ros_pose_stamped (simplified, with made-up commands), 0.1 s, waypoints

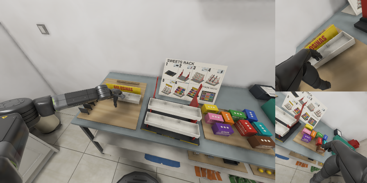R 166 -478 291, 0 0 -100, 95 -30 0, 96, tips 15 -12 123, 21 106 124, 4 106 125, -13 107 122, -28 104 102. L 565 196 58, 7 -1 -100, -99 14 -7, 80, tips 15 1 125, 24 -94 125, 6 -94 125, -10 -40 66, -21 -39 60. Base. Camera 85 7 611, 73 7 -68, 9 -100 0
right_pose: {position: {x: 0.1660, y: -0.4781, z: 0.2913}, orientation: {x: 0.805, y: 0.593, z: 0.001, w: 0.001}}
right_gripper: {position: 0.0960}
right_thumb: {thumb_x: 0.0150, thumb_y: -0.0121, thumb_z: 0.1231}
right_index: {index_x: 0.0211, index_y: 0.1057, index_z: 0.1242}
right_middle: {middle_x: 0.0040, middle_y: 0.1064, middle_z: 0.1253}
right_ring: {ring_x: -0.0125, ring_y: 0.1068, ring_z: 0.1216}
right_little: {little_x: -0.0282, little_y: 0.1044, little_z: 0.1022}
left_pose: {position: {x: 0.5646, y: 0.1957, z: 0.0584}, orientation: {x: -0.655, y: 0.755, z: -0.026, w: 0.024}}
left_gripper: {position: 0.0800}
left_thumb: {thumb_x: 0.0148, thumb_y: 0.0006, thumb_z: 0.1245}
left_index: {index_x: 0.0236, index_y: -0.0943, index_z: 0.1253}
left_middle: {middle_x: 0.0063, middle_y: -0.0944, middle_z: 0.1254}
left_ring: {ring_x: -0.0096, ring_y: -0.0398, ring_z: 0.0662}
left_little: {little_x: -0.0208, little_y: -0.0392, little_z: 0.0597}
base: {forward: 0.0000, left: 0.0000, turn_left: 0.000}

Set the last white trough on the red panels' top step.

right_pose: {position: {x: 0.1664, y: -0.4786, z: 0.2910}, orientation: {x: 0.803, y: 0.596, z: -0.001, w: 0.007}}
right_thumb: {thumb_x: 0.0149, thumb_y: -0.0120, thumb_z: 0.1231}
right_index: {index_x: 0.0211, index_y: 0.1056, index_z: 0.1243}
right_middle: {middle_x: 0.0039, middle_y: 0.1063, middle_z: 0.1253}
right_ring: {ring_x: -0.0126, ring_y: 0.1067, ring_z: 0.1216}
right_little: {little_x: -0.0282, little_y: 0.1043, little_z: 0.1022}
left_pose: {position: {x: 0.5775, y: 0.1932, z: 0.0689}, orientation: {x: -0.654, y: 0.755, z: -0.026, w: 0.024}}
left_gripper: {position: 0.0796}
left_thumb: {thumb_x: 0.0148, thumb_y: 0.0007, thumb_z: 0.1245}
left_index: {index_x: 0.0235, index_y: -0.0942, index_z: 0.1261}
left_middle: {middle_x: 0.0064, middle_y: -0.0935, middle_z: 0.1254}
left_ring: {ring_x: -0.0097, ring_y: -0.0397, ring_z: 0.0662}
left_little: {little_x: -0.0209, little_y: -0.0393, little_z: 0.0598}
base: {forward: 0.0001, left: 0.0000, turn_left: 0.000}
